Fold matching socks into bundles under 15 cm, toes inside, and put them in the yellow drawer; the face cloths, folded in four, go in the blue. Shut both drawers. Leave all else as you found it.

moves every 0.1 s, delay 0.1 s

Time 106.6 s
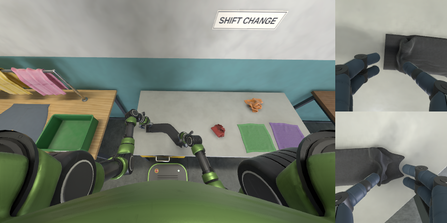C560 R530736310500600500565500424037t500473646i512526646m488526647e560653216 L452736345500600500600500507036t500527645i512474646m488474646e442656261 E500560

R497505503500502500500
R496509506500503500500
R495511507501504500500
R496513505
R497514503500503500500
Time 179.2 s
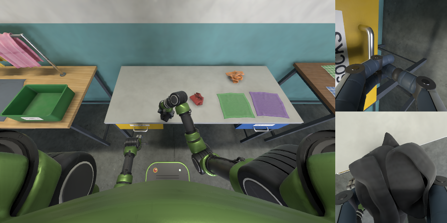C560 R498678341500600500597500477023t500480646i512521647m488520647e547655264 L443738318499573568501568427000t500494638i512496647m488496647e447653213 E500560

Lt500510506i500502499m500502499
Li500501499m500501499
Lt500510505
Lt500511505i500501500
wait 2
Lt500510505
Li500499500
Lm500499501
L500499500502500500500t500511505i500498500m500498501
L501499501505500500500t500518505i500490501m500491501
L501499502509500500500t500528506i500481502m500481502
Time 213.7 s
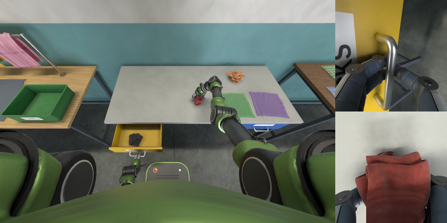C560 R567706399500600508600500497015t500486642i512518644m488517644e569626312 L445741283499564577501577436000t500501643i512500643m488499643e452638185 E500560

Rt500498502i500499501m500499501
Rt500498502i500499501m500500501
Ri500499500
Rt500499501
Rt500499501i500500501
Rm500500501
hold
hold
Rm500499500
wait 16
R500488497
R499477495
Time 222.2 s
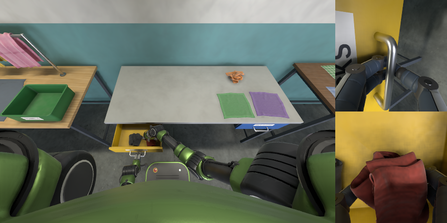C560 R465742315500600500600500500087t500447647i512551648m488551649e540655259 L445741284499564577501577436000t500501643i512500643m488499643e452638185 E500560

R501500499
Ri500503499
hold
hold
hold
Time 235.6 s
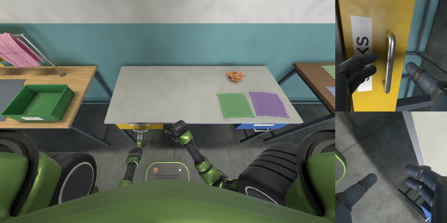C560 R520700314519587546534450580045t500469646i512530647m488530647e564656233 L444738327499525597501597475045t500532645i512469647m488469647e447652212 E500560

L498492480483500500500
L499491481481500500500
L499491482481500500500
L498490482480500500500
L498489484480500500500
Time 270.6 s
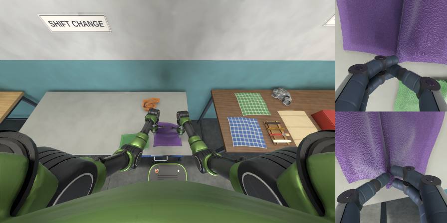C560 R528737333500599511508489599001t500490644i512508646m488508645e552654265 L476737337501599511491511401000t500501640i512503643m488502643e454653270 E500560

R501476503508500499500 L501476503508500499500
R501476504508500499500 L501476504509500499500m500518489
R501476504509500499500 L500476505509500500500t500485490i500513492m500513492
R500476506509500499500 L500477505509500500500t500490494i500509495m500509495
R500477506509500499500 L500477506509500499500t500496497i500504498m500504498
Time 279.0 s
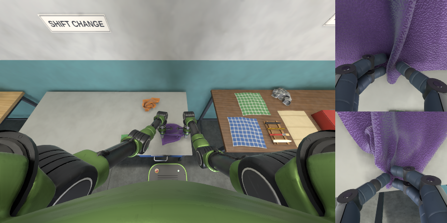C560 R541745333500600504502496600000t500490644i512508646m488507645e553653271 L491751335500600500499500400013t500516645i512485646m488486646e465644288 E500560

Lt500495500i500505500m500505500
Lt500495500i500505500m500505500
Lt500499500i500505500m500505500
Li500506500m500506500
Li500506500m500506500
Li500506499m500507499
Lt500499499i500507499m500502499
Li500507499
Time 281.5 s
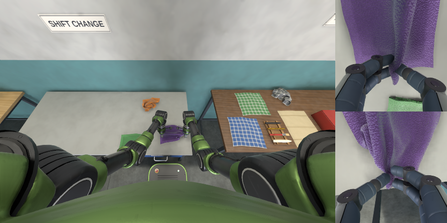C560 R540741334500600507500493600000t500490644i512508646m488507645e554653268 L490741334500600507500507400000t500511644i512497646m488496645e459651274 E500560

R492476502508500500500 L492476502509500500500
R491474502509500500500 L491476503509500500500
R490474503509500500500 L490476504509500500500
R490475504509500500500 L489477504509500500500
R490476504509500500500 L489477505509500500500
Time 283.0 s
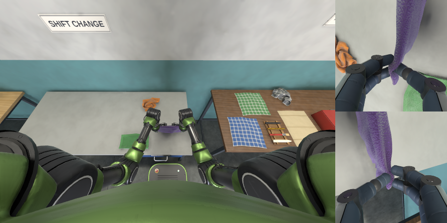C560 R529719339500593538500462593000t500491643i512508646m488507645e554657251 L478718339500593538499538407000t500511643i512497646m488496645e449657253 E500560

R500498500501500500500
hold
R500499499
hold
hold
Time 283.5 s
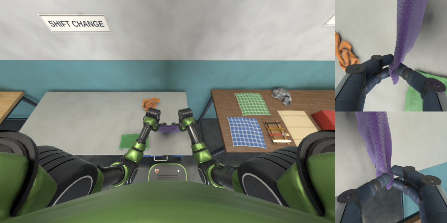C560 R530717341500592539500461592000t500491643i512508646m488507645e555656253 L479716341500592539499539408000t500511643i512497646m488496645e450656254 E500560

hold
hold
hold
hold
hold
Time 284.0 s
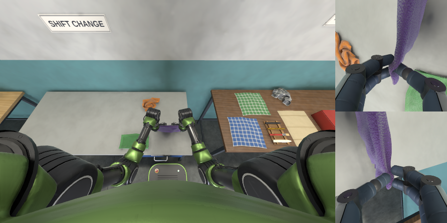C560 R530717341500592539500461592000t500491643i512508646m488507645e555656253 L479716341500592539499539408000t500511643i512497646m488496645e450656254 E500560

hold
hold
hold
R500503497 L499503497
R500507495 L499507495
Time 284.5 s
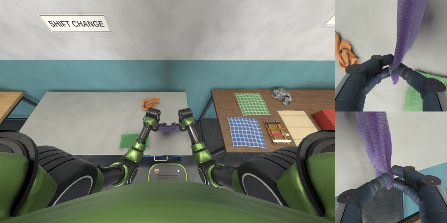C560 R530717341500592539500461592000t500491643i512508646m488507645e555656253 L479716341500592539499539408000t500511643i512497646m488496645e450656254 E500560

R500512492 L498512491
R500515489 L498515489
R500516487 L497516487
R499517485 L497516486
R499516484 L497516484
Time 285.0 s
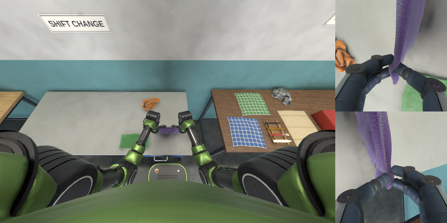C560 R530721338500592539500461592000t500491643i512508646m488507645e556656251 L478721338500592539499539408000t500511643i512497646m488496645e450656252 E500560

R499514483501500500500 L498515483501500499500
R499513482 L498514482
R499513481 L498513481
R499512481501500500500 L498512480501500500500
R499513480 L499512480
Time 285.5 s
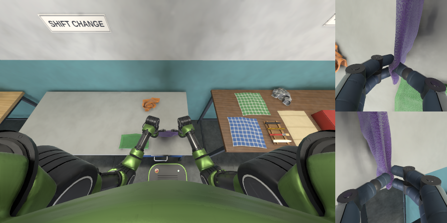C560 R530727332500592540500460592000t500491643i512508646m488507645e557656246 L478727332500592540500540408000t500511643i512497646m488496645e448656247 E500560

R499513480501500500500 L499513480
R499514481 L499513481501500500500
R500514481501500500500 L499514481
R500514482 L499514482
R500514482501500500500 L500515482501500500500
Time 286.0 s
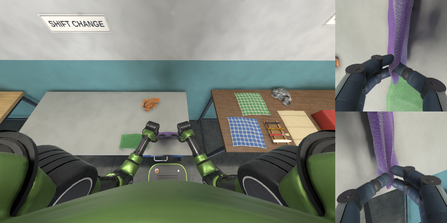C560 R528734323500591541500459591000t500491643i512508646m488507645e558657238 L476733323500591541499541409000t500511643i512497646m488496645e444657239 E500560

R500514482 L500515482
R500515482 L500515483
R501515482501500500500 L500514483501500500500
R500515483 L500514483502500500500
R500515483502500500500 L500515482
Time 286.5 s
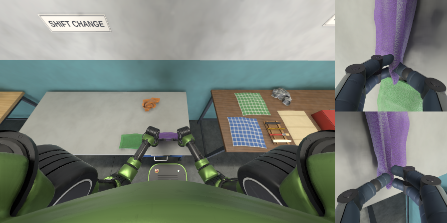C560 R528739317500591542500458591000t500491643i512508646m488507645e560657234 L476739317500591542499542409000t500511643i512497646m488496645e442657235 E500560

R500515482 L499515482502500500500
R500515482502500500500 L499516482502500500500
R500515482502500500500 L500515483502500499500
R500515482502500500500 L500515483502500499500
R500515484503500500500 L500514483502500499500
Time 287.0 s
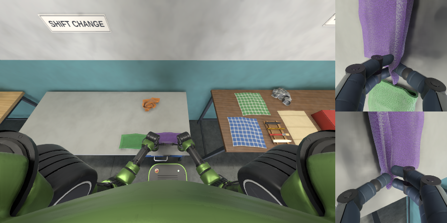C560 R528745310500590544501456590000t500491643i512508646m488507645e562656230 L476745311500590544499544410000t500511643i512497646m488496645e439656231 E500560

R500514485 L499514484502500500500
R501512487502500500500 L500512487502500500500
R501510489 L499510489502500500500
R500506493
R500503496501499500500 L500503495501500500500
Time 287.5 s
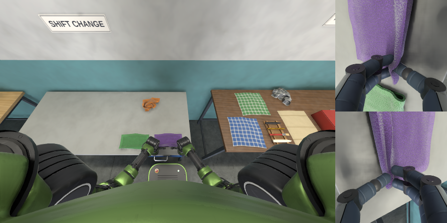C560 R528750305500589546501454589000t500491643i512508646m488507645e565655227 L476750305500588547500547412000t500510643i512497646m488496645e436656228 E500560

L500501498
hold
R500500499
hold
Rt500528483 Li500523486m500523487
R500499497t500519489i500484491m500486492 L500499498t500481489i500513491m500513492
R500499496t500499499i500502498m500504499 L500499496t500500498i500494498m500494499
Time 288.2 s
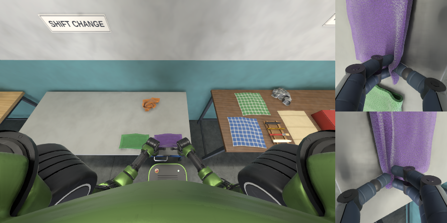C560 R528751305500588547500453588000t500491643i512509646m488507645e565655227 L476750305500588547500547412000t500510643i512497646m488496645e436655228 E500560

R500499495t500485502i500515500m500516501 L500499495t500514502i500480501m500481501
R500499494t500482503i500517501m500518501 L500499494t500517503i500478502m500479502
R500498494t500481503i500516502m500516502 L500498494t500518503i500480502m500480502
R500498494t500492501i500507501m500507501 L500498494t500508501i500491501m500491501
R500499494i500502500 L500498494t500502500i500498500m500498500
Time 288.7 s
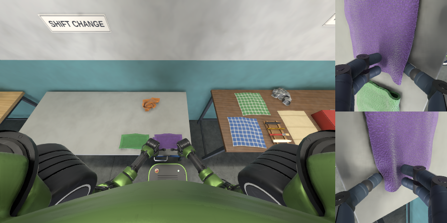C560 R528750303500588547500453588033t500475645i512525647m488525647e566655226 L476750303500588547500547412034t500526645i512475647m488475647e435655227 E500560

R500499494m500499500 L500499494
R500499494 L500499494
R500499494 L500499494
R500499494 L500499494
R500498494t500501500 L500498494
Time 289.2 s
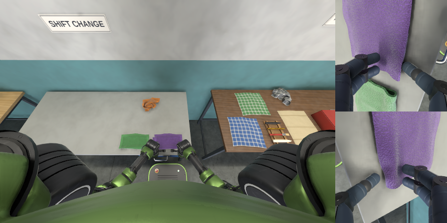C560 R528750301500588547500453588035t500473645i512525647m488525647e568654224 L476750301500588547500547412035t500527645i512474647m488475647e434655225 E500560

R500494496t500501500 L500494496
R500489497 L500489497
R500483499 L500483499
R500478500 L500478499
R500476501498500500500 L500476501498500500500
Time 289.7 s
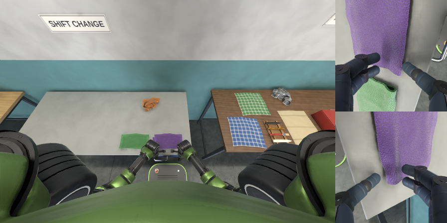C560 R528746300500588547500453588034t500474645i512525647m488525647e569654222 L476745300500588547500547412035t500527645i512474647m488475647e432654223 E500560

R500475503496500500500 L500475503496500500500
R500476506494500500500 L500476506494500500500
R500477511493500500500 L500477511493500500500
R500479514493500500500 L500479515493500500500
R500481517493501500500 L500481517493500500500
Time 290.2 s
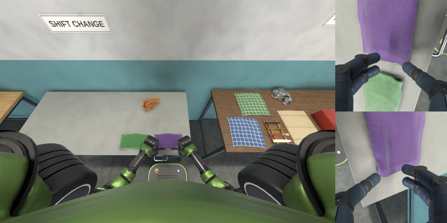C560 R528737302500591541500459591034t500474645i512525647m488525647e568654222 L476737302500591542500542409035t500527645i512474647m488475647e433654223 E500560

R500484517493501500500 L500484516494500500500
R501487515494500500500 L500487514495500500500
L500492509496500501500
L500495505
R500498501
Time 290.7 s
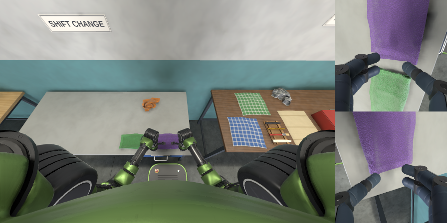C560 R528732307500594534500466594034t500474645i512525647m488525647e563656228 L476732307500594534499534406035t500527645i512474647m488475647e438656229 E500560

hold
hold
hold
L499503501498496499500t500504500i500496500m500496500
L497507503495492498500t500509500i500491500m500491500
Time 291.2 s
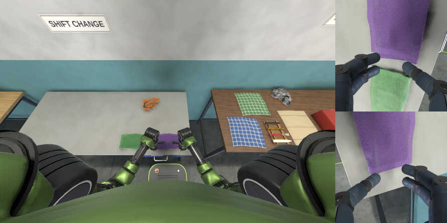C560 R528732308500594534500466594034t500474645i512525647m488525647e563656228 L476732308500594534500534406036t500527645i512474647m488474647e439656230 E500560

L495512505492487497500i500492500
L493516507489484497500
L492518507487482497500
L491519508486481496500
L491519508486480496500
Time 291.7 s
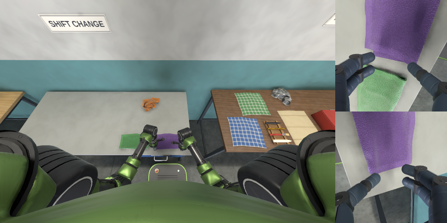C560 R528732308500594534500466594034t500474645i512525647m488525647e563656228 L473737310498597522518522404052t500535645i512466647m488466647e442657235 E500560

L491519507486480496500
L491518507487481497500
L492516507488482497500
L493514506490484497500
L494511504492487497500
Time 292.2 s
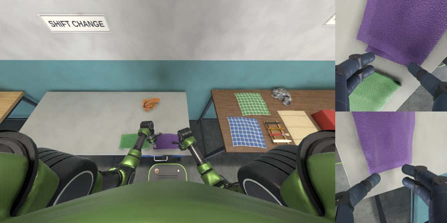C560 R528732307500594534500466594034t500474645i512525647m488525647e563656228 L470745312500600503544503410052t500535645i512466647m488466647e446657248 E500560

L496507502494491498500
hold
hold
hold
hold
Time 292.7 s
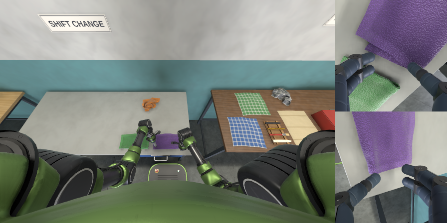C560 R528732307500594534500466594034t500474645i512525647m488525647e563656228 L469747313502600498551497414052t500535645i512466647m488466647e447657251 E500560

L500504499
L500507499
L500510499500501500500
L500511500
L500511500
L500511499
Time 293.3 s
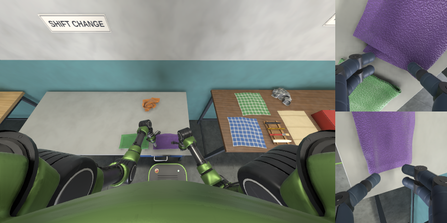C560 R528732307500594534500466594034t500474645i512525647m488525647e563656228 L469750313501600497550497414052t500535645i512466647m488466647e447657253 E500560

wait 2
L500502499
hold
Li500499500
hold
L500501499500501501500t500504501i500494500m500496500
L500501498500503501500t500513501i500486500m500489500
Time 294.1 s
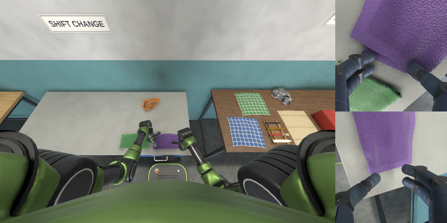C560 R528732308500594534500466594034t500474645i512525647m488525647e563656228 L469752313502600497550497414052t500535645i512466646m488466647e447657255 E500560

L500501496500505500500t500515500i500484500
L499501495500507500500t500515500i500485500
L499501494501508500500t500511499i500488499
L499501494501508500500t500508499i500490499
L499501494500507500500t500503500i500497500m500501500
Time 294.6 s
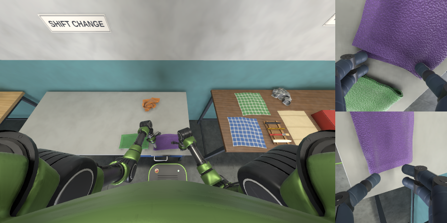C560 R528732307500594534500466594034t500474645i512525647m488525647e563656228 L469752312501600497545497411077t500549646i512454646m488456647e447657254 E500560

L499501494500507500500t500493500i500507501m500505500
L499501494500506500500t500484499i500515500m500510499
L499501495500505501500t500477498i500520499m500515498
Li500517499m500513499
Li500512499m500510499
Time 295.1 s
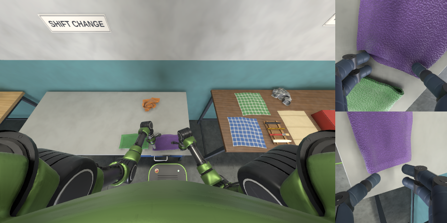C560 R528732307500594534500466594034t500474645i512525647m488525647e563656228 L469752311501600498537497407059t500538645i512461646m488464646e447657253 E500560

L500500498500501500500t500494500i500508500m500507500
L500500499t500498500m500505500
Lt500499501m500503501
Lt500500501i500501501
Lt500501501
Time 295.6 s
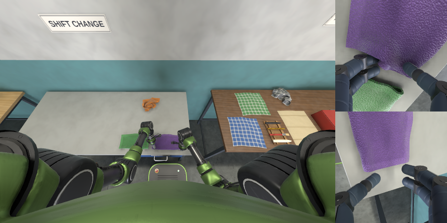C560 R528732307500594534500466594034t500474645i512525647m488525647e563656228 L469752310501600497536497407036t500527644i512474646m488475646e447657253 E500560

hold
L499500499500499500500t500503501i500498501m500497501
L498500500499498500500t500507501i500493501m500492501
L498500501498497499500t500509501i500490500m500489500
L498500501498497499500t500509501i500490500
L498500502t500507500i500491500
L498500502499498500500t500506500i500492500
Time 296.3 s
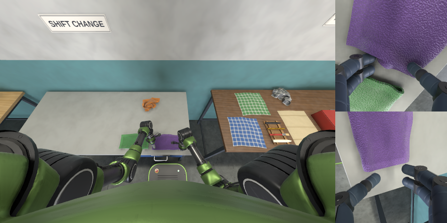C560 R528732308500594534500466594034t500474645i512525647m488525647e563656228 L468752311502600496538495408052t500536645i512467646m488466646e447657254 E500560

L498500502499498500500
L498500502
L498500501500498500500i500497501
L498501501t500497500i500501501m500502500
Lt500491499i500506500m500506499
